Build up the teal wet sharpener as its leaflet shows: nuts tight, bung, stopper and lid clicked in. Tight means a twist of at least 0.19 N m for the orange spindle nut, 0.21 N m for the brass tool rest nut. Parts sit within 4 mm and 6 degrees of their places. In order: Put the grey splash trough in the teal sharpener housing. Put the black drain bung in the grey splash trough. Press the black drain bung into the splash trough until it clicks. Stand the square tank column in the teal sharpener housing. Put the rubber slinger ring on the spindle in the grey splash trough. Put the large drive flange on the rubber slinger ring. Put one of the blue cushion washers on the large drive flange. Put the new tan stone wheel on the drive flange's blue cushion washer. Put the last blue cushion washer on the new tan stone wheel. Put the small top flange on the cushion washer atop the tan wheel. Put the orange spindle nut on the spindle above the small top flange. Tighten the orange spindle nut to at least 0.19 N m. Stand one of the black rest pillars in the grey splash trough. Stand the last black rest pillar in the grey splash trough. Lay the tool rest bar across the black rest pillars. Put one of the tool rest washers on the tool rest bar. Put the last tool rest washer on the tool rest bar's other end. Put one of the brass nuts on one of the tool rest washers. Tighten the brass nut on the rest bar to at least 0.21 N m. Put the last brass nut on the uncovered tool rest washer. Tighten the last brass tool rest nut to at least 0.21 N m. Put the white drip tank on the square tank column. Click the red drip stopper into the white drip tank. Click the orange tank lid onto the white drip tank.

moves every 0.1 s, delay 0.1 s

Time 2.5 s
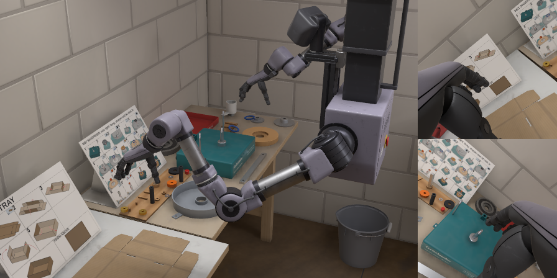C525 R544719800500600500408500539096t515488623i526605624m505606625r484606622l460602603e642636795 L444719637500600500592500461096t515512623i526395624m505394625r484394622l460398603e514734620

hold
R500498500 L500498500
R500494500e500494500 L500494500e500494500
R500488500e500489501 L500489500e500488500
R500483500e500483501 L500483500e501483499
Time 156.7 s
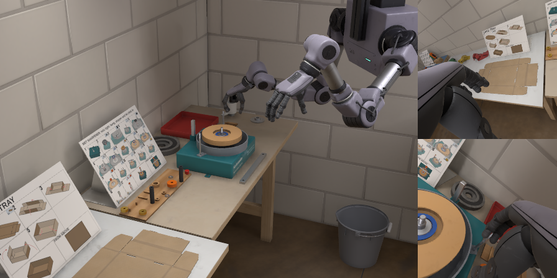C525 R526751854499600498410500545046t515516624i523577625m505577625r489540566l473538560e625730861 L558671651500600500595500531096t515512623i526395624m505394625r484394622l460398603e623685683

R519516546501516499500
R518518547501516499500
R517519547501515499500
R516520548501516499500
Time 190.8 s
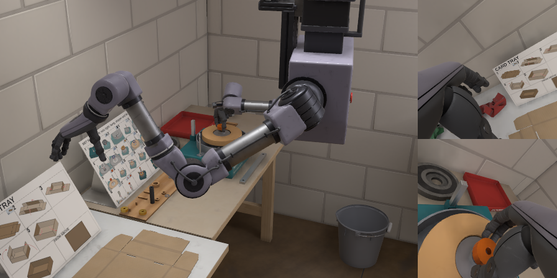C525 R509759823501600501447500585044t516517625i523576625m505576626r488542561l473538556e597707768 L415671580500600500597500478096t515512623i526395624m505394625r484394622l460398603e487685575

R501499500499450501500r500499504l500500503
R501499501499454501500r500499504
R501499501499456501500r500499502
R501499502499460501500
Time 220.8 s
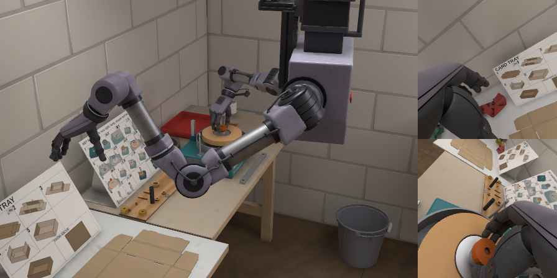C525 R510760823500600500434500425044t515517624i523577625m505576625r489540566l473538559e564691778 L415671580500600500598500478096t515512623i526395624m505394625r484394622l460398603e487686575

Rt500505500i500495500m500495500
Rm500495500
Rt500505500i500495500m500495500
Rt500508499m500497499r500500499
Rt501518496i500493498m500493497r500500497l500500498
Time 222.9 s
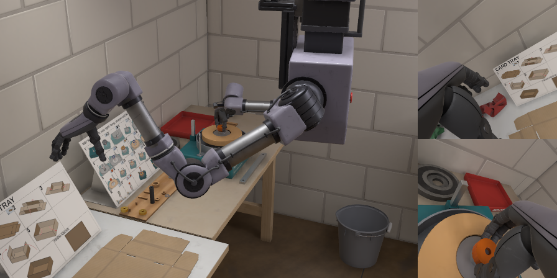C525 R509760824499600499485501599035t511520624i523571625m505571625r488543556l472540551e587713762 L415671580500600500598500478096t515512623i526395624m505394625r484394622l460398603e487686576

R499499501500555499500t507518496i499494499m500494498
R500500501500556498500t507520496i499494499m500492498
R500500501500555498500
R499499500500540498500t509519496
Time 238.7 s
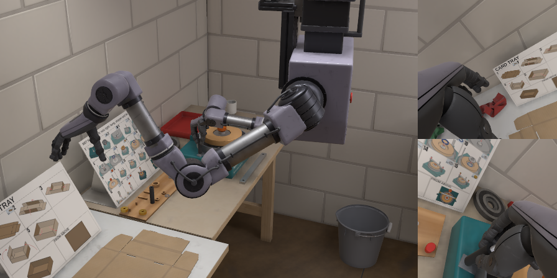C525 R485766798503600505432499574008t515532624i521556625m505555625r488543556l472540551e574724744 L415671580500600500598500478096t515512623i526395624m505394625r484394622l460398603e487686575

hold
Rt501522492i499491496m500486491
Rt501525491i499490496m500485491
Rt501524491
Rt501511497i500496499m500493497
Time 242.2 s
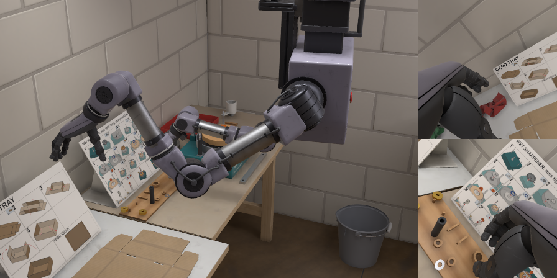C525 R448767746500600501400500500033t515523625i523571625m505571625r489540566l473538560e545722716 L415671580500600500598500478096t515512623i526395624m505394625r484394622l460398603e487686576

R478514461499485500500
R483510469499488501500
R489507479499492501500
R495504489
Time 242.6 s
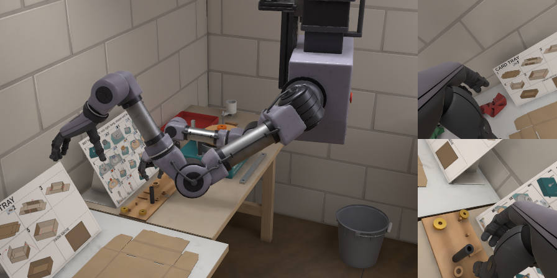C525 R440773731500600500402500480033t515523625i523571625m505571625r489540566l473538560e538718710 L415671580500600500598500478096t515512623i526395624m505394625r484394622l460398603e487686576

R497501496500499500500
R499500499
R500500500
hold
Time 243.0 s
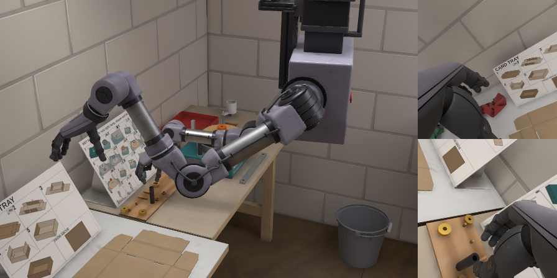C525 R439773729500600500402500478033t515523625i523571625m505571625r489540566l473538560e537718710 L415671580500600500597500478096t515512623i526395624m505394625r484394622l460398603e487686575

R501506501
R500513501
R500518501
R500520500
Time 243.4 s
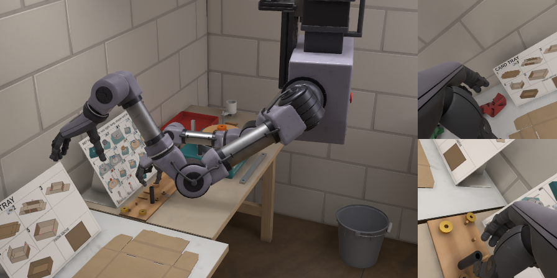C525 R439779729500600500402500478033t515523625i523571625m505571625r489540566l473538560e537717711 L415671580500600500598500478096t515512623i526395624m505394625r484394622l460398603e487686575

R501518500
R501516500
R500511501
R500508500
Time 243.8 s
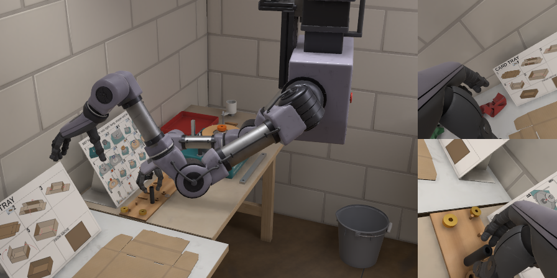C525 R439785729500600500402500478033t515523625i523571625m505571625r489540566l473538560e535717711 L415671580500600500598500478096t515512623i526395624m505394625r484394622l460398603e487686575

R500504500
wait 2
Rt500501500i500499500m500499500
Rt500505500i500496500m500496500
Rt500506500i500495500m500495500
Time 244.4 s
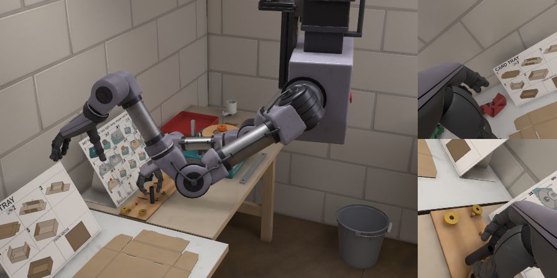C525 R439786729500600500402500478032t515523625i523570625m505570625r489540566l473538560e535716711 L415671580500600500598500478096t515512623i526395624m505394625r484394622l460398603e487686575

Rt500506500i500495500m500495500
Rt500505500i500495500m500495500
Rt500505500i500495500m500495500
Rt500505500i500495500m500495500
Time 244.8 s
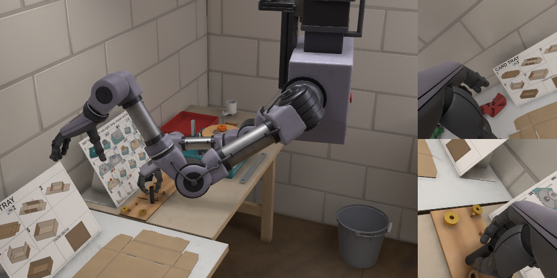C525 R439786729500600500402500478019t515530625i522564625m505564625r489540566l473538560e535716711 L415671580500600500598500478096t515512623i526395624m505394625r484394622l460398603e487686575

Rt500505500i500495500m500495500
Rt500503500i499495500m500495500
Rt500500499i500500499m500495500
Rt500504499i500497499m500499499
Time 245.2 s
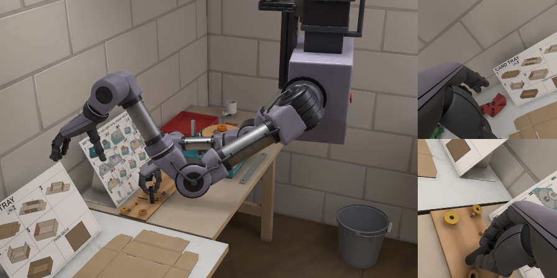C525 R439786729500600500402500478012t515532625i522560626m505558626r489540566l473538560e535716711 L415671580500600500598500478096t515512623i526395624m505394625r484394622l460398603e487686575

Rt501516495i499493497m500495497r500500499l500500499
Rt503526491i499487496m500491495r500500497l500500497
Rt503527489i499486495m500489494
Ri499485495r500500497
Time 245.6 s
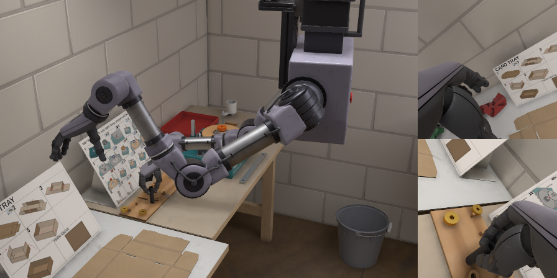C525 R439786729500600500402500478009t515535624i522560625m505557625r489540564l473538558e535716711 L415671580500600500598500478096t515512623i526395624m505394625r484394622l460398603e487686575

R500495500r500500497l500500498
R500487500i499484494l500500498
R500479503t503524490m500490495r500500497l500500498
R501473507t503519493i499487495m500492496r500501497l500500498
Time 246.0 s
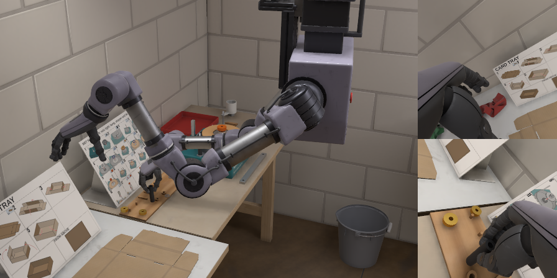C525 R439781730500600500402500478008t515536624i522560626m505557625r489540560l473538555e536717711 L415671580500600500598500478096t515512623i526395624m505394625r484394622l460398603e487686575

R503467516l500501498
R506463525t503522492i499486495m500491496r500501497l500501498
R508460534499501500500t504525490i499485494m500490495r500501498l500501498
R509461538t504528488i499483493m500489494l500501498
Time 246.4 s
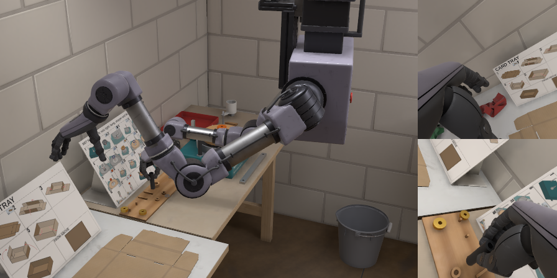C525 R441768737500600500402500479008t515535624i522560626m505557625r488541557l473539553e539718717 L415671580500600500597500478096t515512623i526395624m505394625r484394622l460398603e487685575

R510464539500501499500r500501499
R511464540500502499500i499483494r500501499l500501499
R510467538500502500500
R510469535
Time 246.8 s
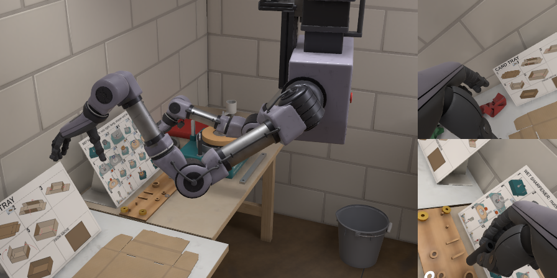C525 R445752754500600500402500481008t514535624i522560626m505557624r488542556l472540551e541717730 L415671580500600500598500478096t515512623i526395624m505394625r484394622l460398603e487685575

R508477527
R506483519500501499500
R503491510
R501497503
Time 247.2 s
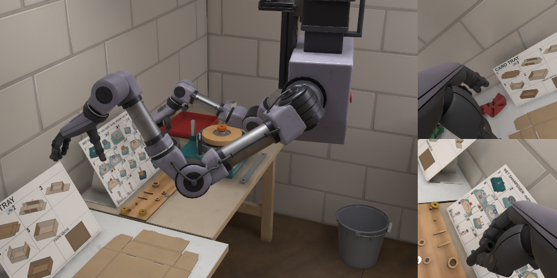C525 R448743765500600500402500482008t514535624i522560626m505557624r488543556l472540551e541714737 L415671580500600500598500478096t515512623i526395624m505394625r484394622l460398603e487686575

hold
hold
hold
B501496494
B504487480
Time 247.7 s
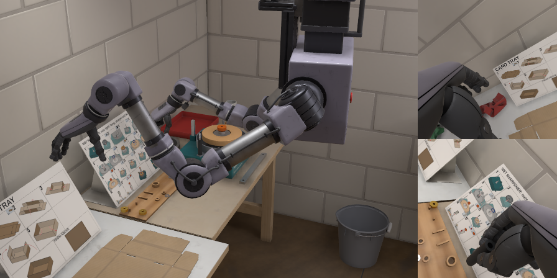C525 R448743765500600500402501482008t514535624i522560626m505557624r488543556l472540551e542714738 L414671580500600500597500478096t515512623i526395624m505394625r484394622l460398603e487685576

B507476463
B510466448
B512459437
B513455432
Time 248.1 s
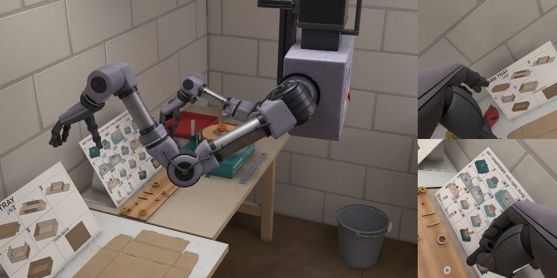C525 R462743791501600500400501494008t514536624i522560626m505557624r488543556l472540551e554714756 L407671612500600500594500466096t515512623i526395624m505394625r484394622l460398603e477685604

R500500501 B512455433
B511460440
B509468451
B506479467
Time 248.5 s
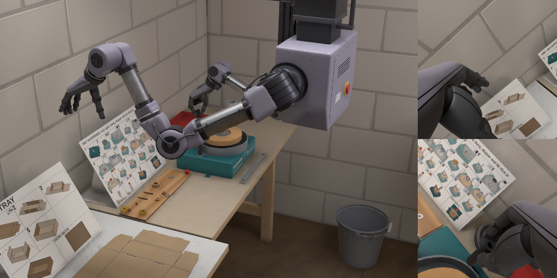C525 R493742834500600500401500514008t514535624i522560626m505557624r488543556l472540551e573714778 L403671670501600500585499448096t515512623i526395624m505394625r484394622l460398603e470685642

B503490484
R500501498500500500500t506528488i499482493m500489495
hold
hold
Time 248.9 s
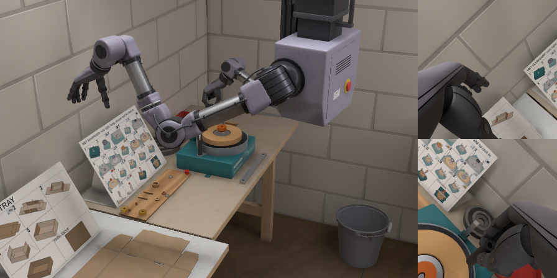C525 R498743839500600500401500517008t515535624i522560626m505557624r488543556l472540551e576714781 L403671677500600499584499446096t515512623i526395624m505394625r484394622l460398603e469685647

hold
hold
hold
R504494507
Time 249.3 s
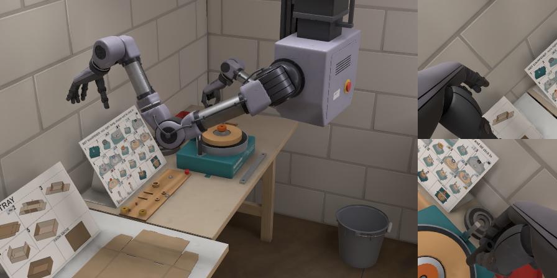C525 R498743838500600500401500517008t516535624i522560626m505556624r488543556l472540551e576714781 L403671677500600500584500446096t515512623i526395624m505394625r484394622l460398603e469686647

R509487514
R515480523500501500500
R518477526
R520476529500501500500t503528488m500491496
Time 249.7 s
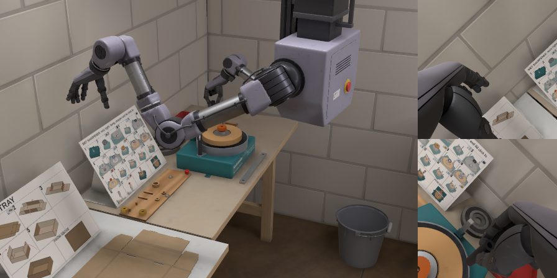C525 R502737845500600500402500518008t516535624i522560626m505556624r488543556l472540551e580710788 L403671677500600500584500446096t515512623i526395624m505394625r484394622l460398603e469686647

R521479530
R518490526500501500500
R513502519
R506510509
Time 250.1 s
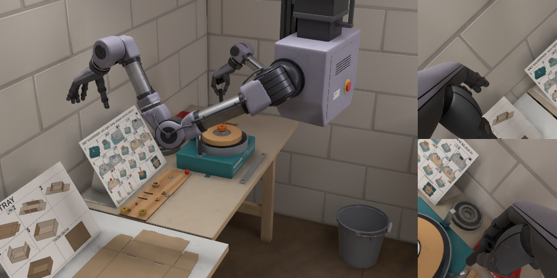C525 R510730857500600500402500519008t515535624i522560626m505557625r488543556l472540551e584705796 L403671677500600500584500446096t515512623i526395624m505394625r484394622l460398603e469686647

R502512503
R500508500
R500503499
hold
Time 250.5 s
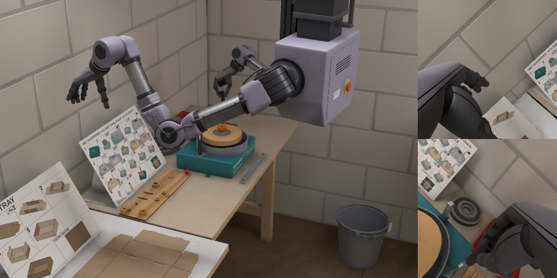C525 R511734858500600500402500519008t515535624i522560626m505557625r488543556l472540551e585706796 L403671677500600500584500446096t515512623i526395624m505394625r484394622l460398603e469686647

hold
R500500500
hold
R500500500499500501500
R501501501499500502500
R502501501499500503500
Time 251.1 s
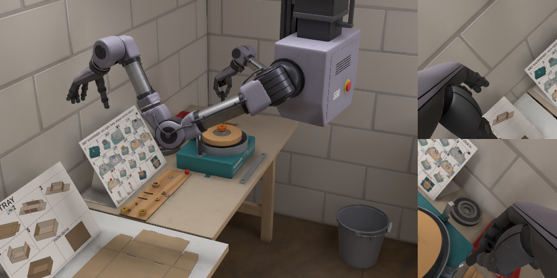C525 R511734858499600499402500519008t515535624i522560626m505557625r488543556l472540551e586706796 L403671677500600500584500446096t515512623i526395624m505394625r484394622l460398603e469686647

R502501501498500503500
R502501501498500503500
R501502501499500503500
R501505500499500502500
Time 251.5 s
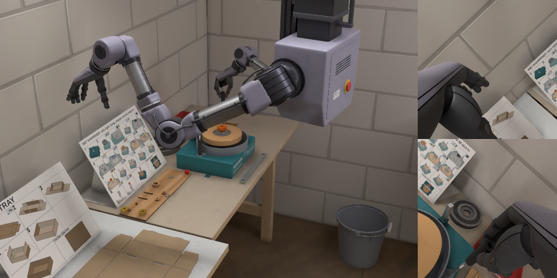C525 R512735859495600497402496519008t515535624i522560626m505557625r488543556l472540551e588706797 L403671677500600500584500446096t515512623i526395624m505394625r484394622l460398603e469686647

R501508500
R500510500
R500511500
R500510500
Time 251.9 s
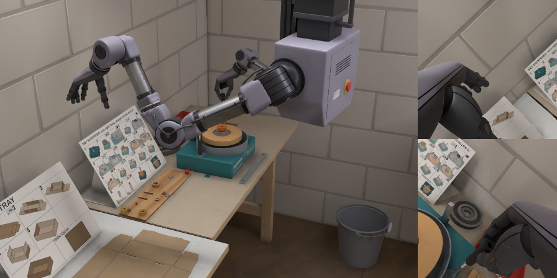C525 R512738859494600496402495519008t515535624i522560626m505557625r488543556l472540551e589706796 L403671677500600500584500446096t515512623i526395624m505394625r484394622l460398603e469686647

R500508500
R500508500
R500508500
R500509500
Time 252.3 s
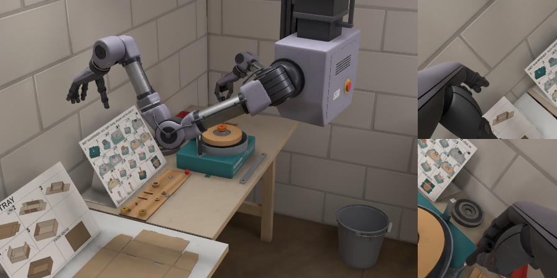C525 R512742859494600496402495519008t515535624i522560626m505557625r488543556l472540551e588707796 L403671677500600500584500446096t515512623i526395624m505394625r484394622l460398603e469686647

R500512500t505527488i498481492
R500514500
R500514500
R500516500
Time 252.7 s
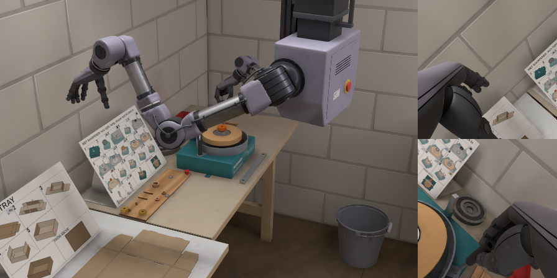C525 R512747859494600496402495519008t515536624i522560626m505557625r488543556l472540551e588708795 L403671677500600500584500446096t515512623i526395624m505394625r484394622l460398603e469686647

R500521500
R500526500
R500528500
R500526500
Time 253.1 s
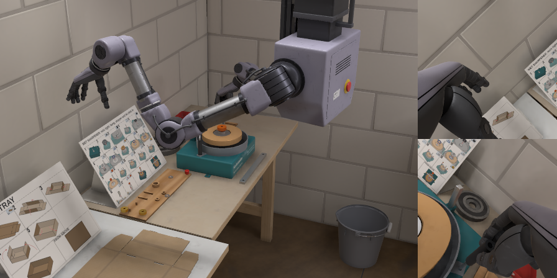C525 R512757859494600496402495519008t515536624i522560626m505557625r488543556l472540551e586709793 L403671677500600500584500446096t515512623i526395624m505394625r484394622l460398603e469686647

R500523500
R500518500
R500513500
R500507500
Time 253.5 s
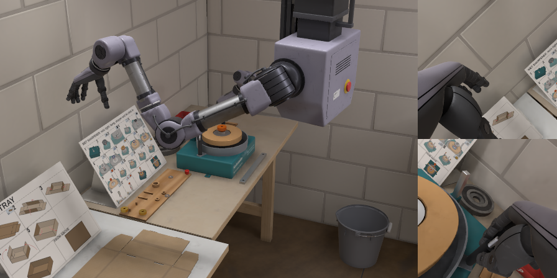C525 R512766859494600496402495519008t515536624i522560626m505557625r488543556l472540551e584708792 L403671677500600500584500446096t515512623i526395624m505394625r484394622l460398603e469686647

R500502500
hold
hold
Rt502514496i499490497m500495498
Rt501500500i500499500m500499500
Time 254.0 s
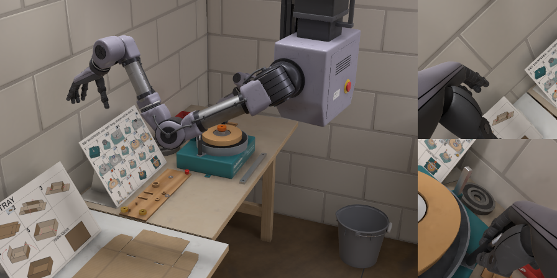C525 R512767859494600496402495519008t515536624i522560626m505557625r488543556l472540551e584708792 L403671677500600500584500446096t515512623i526395624m505394625r484394622l460398603e469686647

Rt500499500i500501500m500501500
hold
Rt500500499i500501499m500501499
Ri500501500m500501500
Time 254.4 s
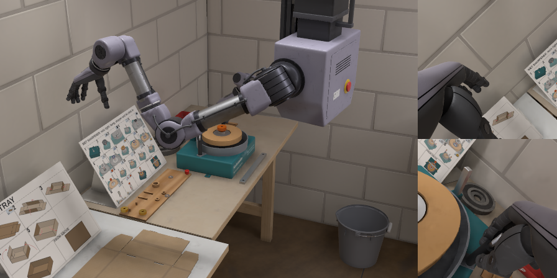C525 R512767859494600496402495519013t515533624i522563626m505559625r488543556l472540551e584708792 L403671677500600500584500446096t515512623i526395624m505394625r484394622l460398603e469686647

Rt500496500i500505500m500505500
Rt500492500i501507500m500510500r500498505l500499504
Rt500490500i501509499m500512500r500499505
Rt500489500i501509499m500512500r500499505l500499504
Rt500489500i501510500m500511500r500499506l500499504
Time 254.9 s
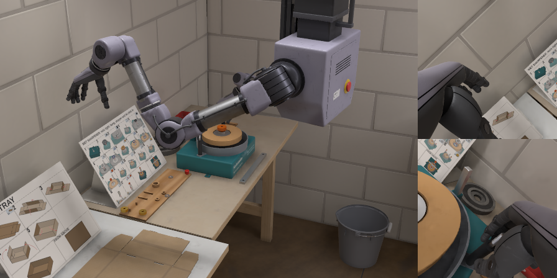C525 R512767859494600496402495519033t515523624i523572625m505571625r488541560l473539555e584708792 L403671677500600500584500446096t515512623i526395624m505394625r484394622l460398603e469686647

Rt500491500i501508500m500508500l500499504
Rm500505500r500499504
Rl500499502
hold
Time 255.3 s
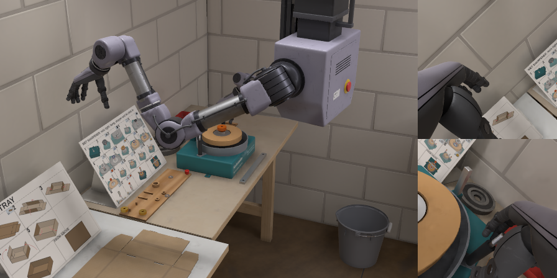C525 R512767859494600496402495519050t515514624i523580625m505579625r489540566l473538559e584708792 L403671677500600500584500446096t515512623i526395624m505394625r484394622l460398603e469686647

hold
R500496500
R500488500
R500481500
R500479499
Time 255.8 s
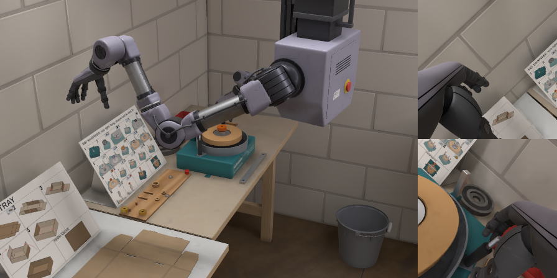C525 R512762859494600497402495519050t515514624i523580625m505579625r489540566l473537559e585709792 L403671677500600500584500446096t515512623i526395624m505394625r484394622l460398603e469686647

R499477493500501501500
R499474482501501501500
R506479470502502500500
R518488460501503499500
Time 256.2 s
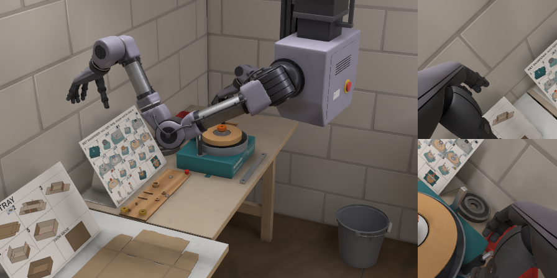C525 R513752852493600499402494521050t515514624i523580625m505579625r489540566l473537559e593714789 L403671677500600500584500446096t515512623i526395624m505394625r484394622l460398603e469685647

R530499457500504499500
R536504459500503499500
R537508460500503499500
R538511461500503498500
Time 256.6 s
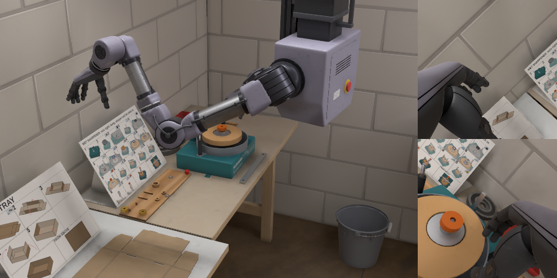C525 R527753834495600501404495526050t515514624i523580625m505579625r489540566l473537559e615721779 L403671677500600500584500446096t515512623i526395624m505394625r484394622l460398603e469685647

R539514461499503498500
R538516462499503499500
R536520464500503499500
R534526464500503498500
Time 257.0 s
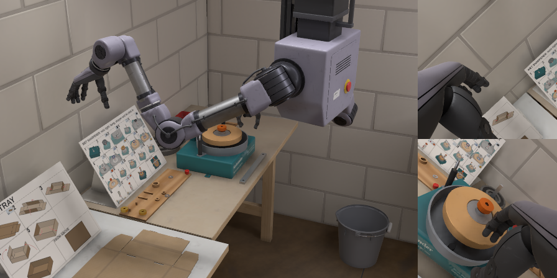C525 R543760818497600501405497531050t515514624i523580625m505579625r489540566l473537559e636721769 L403671677500600500584500446096t515512623i526395624m505394625r484394622l460398603e469685647

R528531466499503499500
R522537467499504499500
R512541472499504499500
R500543478500504499500
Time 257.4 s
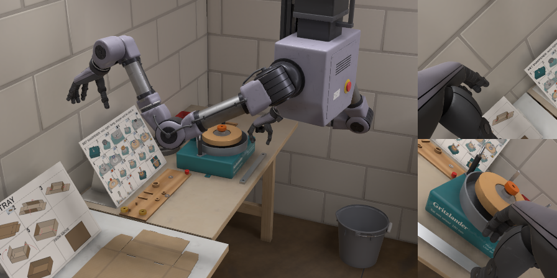C525 R553775805499600500407499536050t515514624i523580625m505579625r489540566l473537559e643724751 L403671677500600500584500446096t515512623i526395624m505394625r484394622l460398603e469686647

R492536486500503499500
R489525493499502499500
R491515498
hold
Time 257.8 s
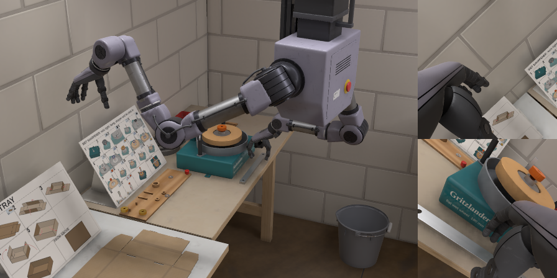C525 R549786801500600500408500539050t515514624i523580625m505579625r489540566l473537559e634728742 L403671677500600500584500446096t515512623i526395624m505394625r484394622l460398603e469686647

hold
hold
hold
R500502500t500497500i500503500m500504500
R500505500t500493500i501506500m500507500
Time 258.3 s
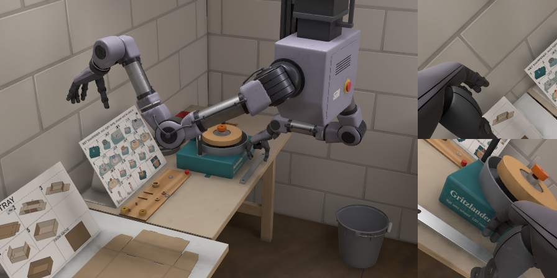C525 R549787801500600500408500539050t515514624i523580625m505579625r489540566l473537559e634728742 L403671677500600500584500446096t515512623i526395624m505394625r484394622l460398603e469686647

R500507500t500490500i501509500m500510500
R500507500i501507500
R500506500
R499507500i500502500m500502500
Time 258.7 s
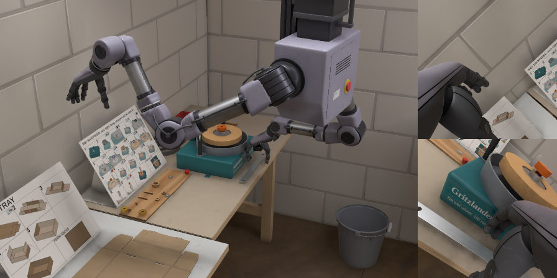C525 R549790801500600499408500539069t515505624i524589625m505589625r489540566l473537559e633728741 L403671677500600500584500446096t515512623i526395624m505394625r484394622l460398603e469686647

R499512500
R500517500
R500517500
R500514500
